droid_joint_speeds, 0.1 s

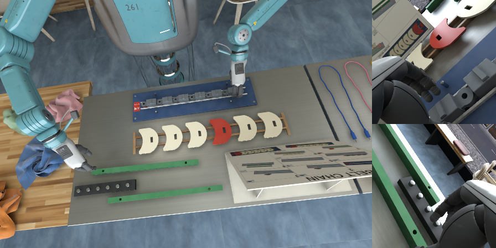R joints 66 46 -72 75 69 -46 7, 594 -284 105, -1 0 -100, 93 38 -1, 28, tips 15 16 125, 15 76 125, 6 44 74. L joints 26 76 -68 131 9 -56 78, 339 309 44, -1 2 -100, -100 0 1, 45, tips 15 -16 124, 21 -76 126, 4 -77 125. Torso joints 399. Base. Camera 755 119 736, -38 -5 -93, 11 99 -10

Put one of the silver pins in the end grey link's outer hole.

[0.15, -0.83, 0.00, -1.41, -0.29, 0.13, 0.39, 0.78, 0.000, 0.000, 0.000, 0.000, 0.000, 0.000, 0.000, 0.000, 0.000, 0.23, 0.60, 0.12, 0.05, 0.68, 0.71, -0.51, 0.41, 0.000, 0.000, 0.000, 0.000, 0.000, 0.000, 0.000, 0.000, 0.000, -0.003, 0.000, 0.000, 0.00]
